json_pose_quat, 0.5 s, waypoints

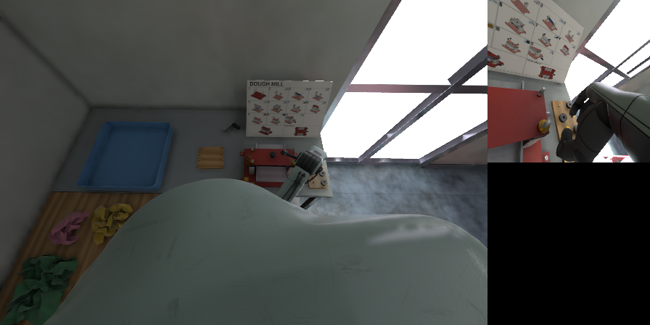R 355 -428 916, 0 -4 -100, 48 -88 3, 18, tips 22 31 128, 23 82 130, 8 53 89, -13 48 79. Base. Camera 89 -21 1699, 43 -15 -89, -34 -94 0
{"arm": {"position": [0.355, -0.428, 0.916], "rotation": [0.018, 0.969, 0.245, -0.007], "gripper": 0.018, "thumb": [0.022, 0.031, 0.128], "index": [0.023, 0.082, 0.130], "middle": [0.008, 0.053, 0.089], "ring": [-0.013, 0.048, 0.079]}, "base": [0.000, 0.000, 0.000]}

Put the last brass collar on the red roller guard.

{"arm": {"position": [0.327, -0.497, 0.830], "rotation": [0.015, 0.956, 0.293, 0.005], "gripper": 0.017, "thumb": [0.022, 0.032, 0.128], "index": [0.023, 0.083, 0.130], "middle": [0.008, 0.052, 0.089]}}
